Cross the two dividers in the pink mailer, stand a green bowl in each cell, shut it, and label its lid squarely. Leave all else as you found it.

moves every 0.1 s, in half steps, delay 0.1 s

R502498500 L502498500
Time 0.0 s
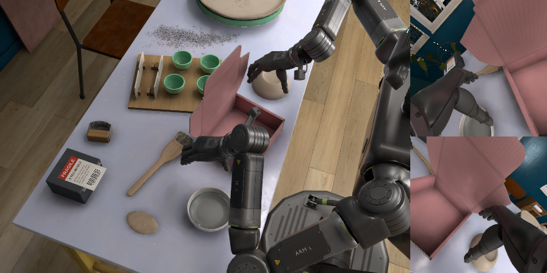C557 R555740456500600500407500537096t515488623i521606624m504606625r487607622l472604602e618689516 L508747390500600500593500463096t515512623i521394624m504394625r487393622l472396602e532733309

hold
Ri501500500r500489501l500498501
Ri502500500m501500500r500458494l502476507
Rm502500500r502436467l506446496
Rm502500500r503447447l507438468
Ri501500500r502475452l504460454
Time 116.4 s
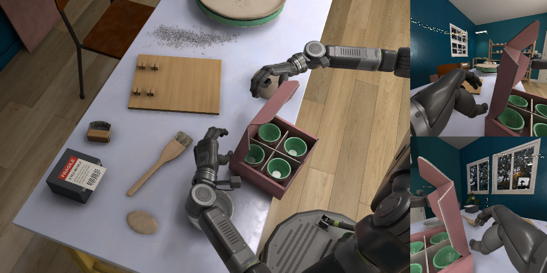C557 R552745448460558429414449507043t515518624i524576625m506576626r490540566l479539560e667725469 L521745403552558563536551422044t515483624i523424625m506423626r490460566l479461560e547732291

R516496518507498471500 L488496479469498496500
R521496522508498467500 L485494472465496496500e456440471
R525498521508500465500 L488498469463494496500e460438470
R528500519508506465500 L492500465463490496500
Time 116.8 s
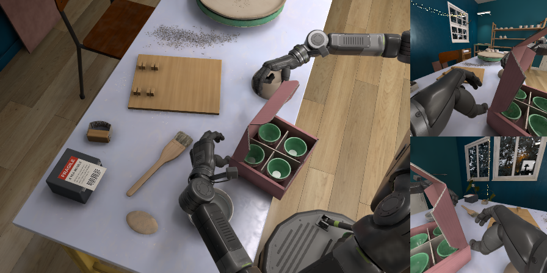C557 R556745452474568431405468504043t515518624i524576625m506576626r490540566l479539560e668716476 L518745397553569550540532414044t515483624i523424625m506423626r490460566l479461560e540723286

R532502514510510467500e515438528 L500504462466486498500
R535506510510514469500 L506508461466482500500
R539508506513518470500 L512510460468478502500
R540512497513520472500 L524514461470474501500
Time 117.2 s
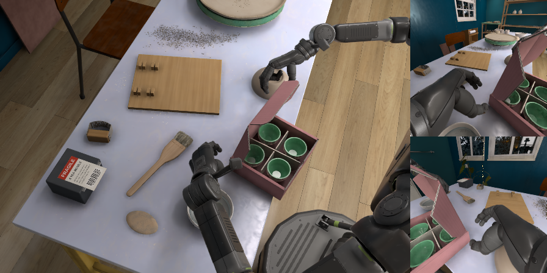C557 R563747455486577438401491511043t515518624i524576625m506576626r490540566l479539560e670703482 L518747389549580536550509414044t515483624i523424625m506423626r490460566l479461560e535711279

R541514487513524476500 L534518464474472503500
R540518479514528480500 L543522469479470507500
R539518473514530484500 L547524472483466508500
R537520468513532490500 L552526480491464507500
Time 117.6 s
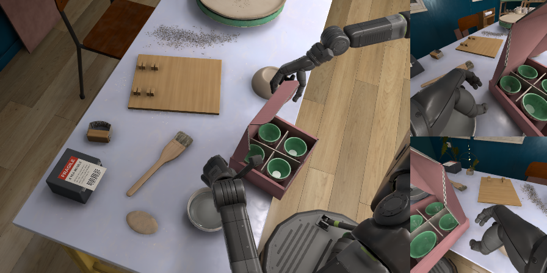C557 R573751452489586450405506531043t515518624i524576625m506576626r490540566l479539560e678695484 L526752381537588531569496428044t515483624i523424625m506423626r490460566l479461560e537706271

R534522464511534495500 L553526486497464508500
R528522461510536499500 L552528494499468508500
R522522461508534503500 L542526501501474508500
R514522464507528505500 L529526511500484504500
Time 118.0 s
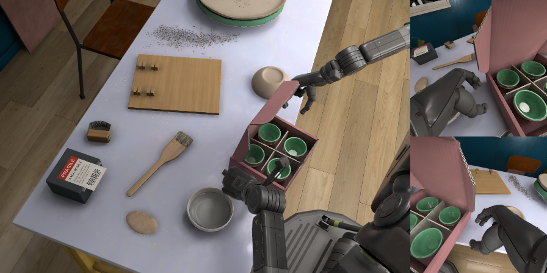C557 R579756445480589459414505552043t515518624i524576625m506576626r490540566l479539560e681698482 L536758379526590536583499444044t515483624i523424625m506423626r490460566l479461560e543711269

R506522469507522505500 L520524514
R497522474504514504500 L510518513500498500500
R492522479e483528492 L505512509
R490518487
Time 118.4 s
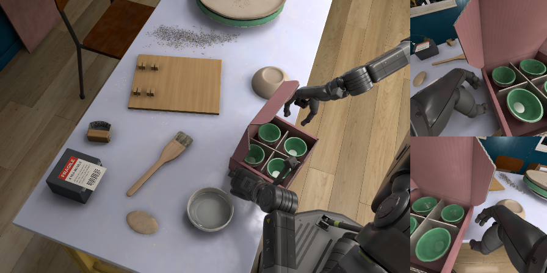C557 R579761438472590466422500563043t515518624i524576625m506576626r490540566l479539560e680709478 L540762382522590538586500449044t515483624i523424625m506423626r490460566l479461560e547720272

R493510493500500500500
R498504496
hold
hold
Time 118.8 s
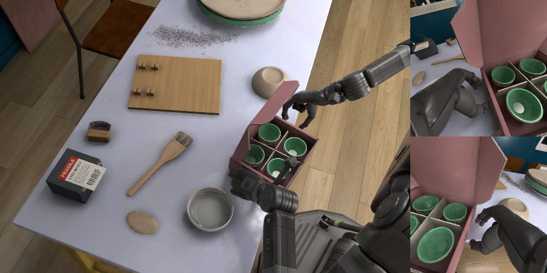C557 R578763437472590466422500563043t515518624i524576625m506576626r490540566l479539560e679710478 L540763382523590538586500448044t515483624i523424625m506423626r490460566l479461560e547720272

hold
hold
R498500502 L498500500
L496500502
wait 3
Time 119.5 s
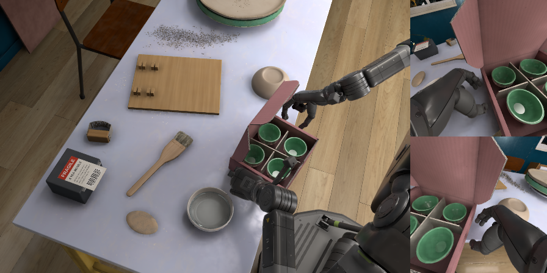C557 R578763437472590466422500563043t515518624i524576625m506576626r490540566l479539560e679710478 L539763382523590538586500448044t515483624i523424625m506423626r490460566l479461560e547720272

R498498498500502500500 L502498502500498500500
R496498496500504500500 L504498504500496500500
R493500493500506500500 L505500507500494500500
R491500491500506500500 L505500509500494500500
R491498491500506500500 L505500509500494500500
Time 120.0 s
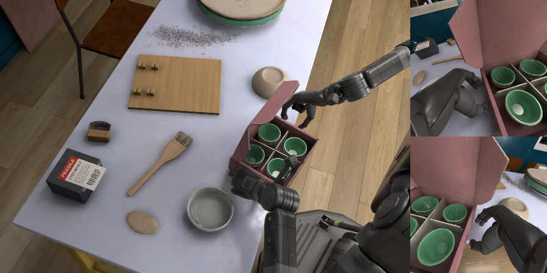C557 R577763436471590467424500565043t515518624i524576625m506576626r490540566l479539560e677713477 L540763384521590539587500451044t515483624i523424625m506423626r490460566l479461560e548723274

R493498493 L507498507
R495498494 L505498506
R495498494
R498500496 L502500504500500500500
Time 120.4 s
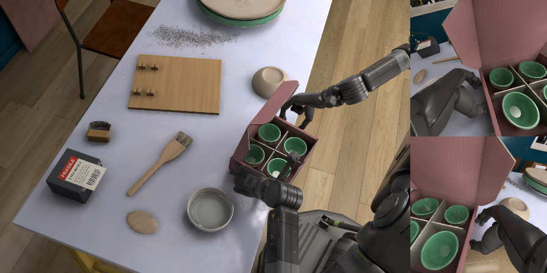C557 R576763435471590468426500567043t515518624i523576625m506576626r490540566l479539560e676714476 L541763385520590539588500453044t515483624i523424625m506423626r490460566l479461560e548724275

Li501500501
Rt501499501
Ri501500500 Li502500501
R498500498 L500500504i502500500
R494500499t502499500 L499500506
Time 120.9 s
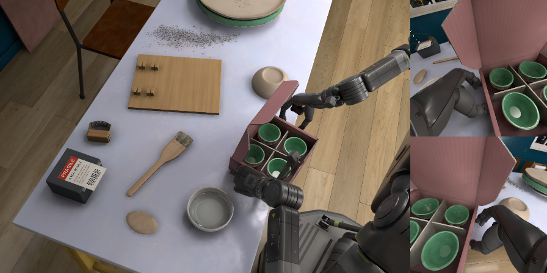C557 R576763435471590468426500567043t514518625i523576625m506576626r490540566l479539560e675714476 L541763385520590539589501454044t514483624i523424626m506423626r490460566l479461560e548725275

R490500503i502501500 L495500509t501500500
R483500506 L487500514
R477498511 L482500518t502500500
R469498514 L476500521
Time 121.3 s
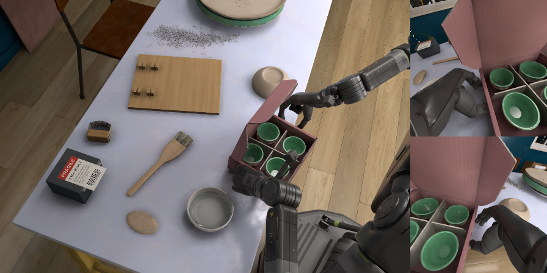C557 R574763437471590468426500567044t515517624i524576625m506576626r490540566l479539560e674714477 L539763386520590539589500454044t515483624i523424625m506423626r490460566l479461560e547725277

R466498518 L472500523i502499500
R466498518t502499500 L471498526
R466498518 L469498528
R464498518e474496505 L469498528
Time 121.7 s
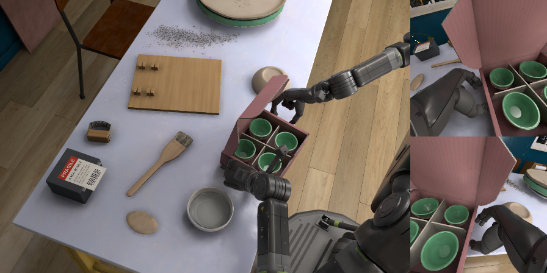C557 R568763441471590468426500567044t515517624i524576625m506576626r490540566l479539560e671715477 L533763390520590539589500454044t515483624i524424625m506423626r490460566l479461560e545726280

R464498518 L471498526
R466498518i501501501 L471498526
R466498516 L473498525i501500500
R466498518 L471498528
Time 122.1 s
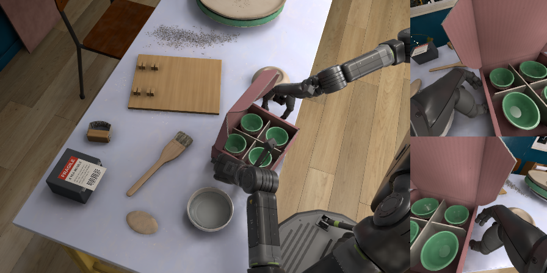C557 R562763445471590468426500567044t515517624i524576625m506576626r490540566l479539560e666714478 L526763395520590538589500454044t515483624i524424625m506423626r490460566l479461560e543726285

R466500518 L473498527
R469500514i501502500 L474498523
R475500511 L480498520e486494520
R481498506t502500500 L488498516t501500501
